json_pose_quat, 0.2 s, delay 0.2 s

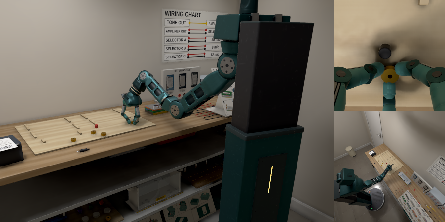R 541 284 22, -1 0 -100, -22 -98 0, 19, tips 0 -17 151, 16 9 151, -16 9 151. Base. Camera -798 618 503, 89 -35 -29, -36 -93 2
{"arm": {"position": [0.541, 0.284, 0.022], "rotation": [0.001, -0.994, 0.110, 0.003], "gripper": 0.019, "thumb": [0.000, -0.017, 0.151], "index": [0.016, 0.009, 0.151], "middle": [-0.016, 0.009, 0.151]}, "base": [0.000, 0.000, 0.000]}

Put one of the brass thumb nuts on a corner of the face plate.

{"arm": {"position": [0.533, 0.297, 0.066], "rotation": [0.001, -0.998, 0.062, -0.001], "gripper": 0.004, "thumb": [0.000, -0.009, 0.148], "index": [0.005, 0.003, 0.146], "middle": [-0.005, 0.003, 0.146]}}
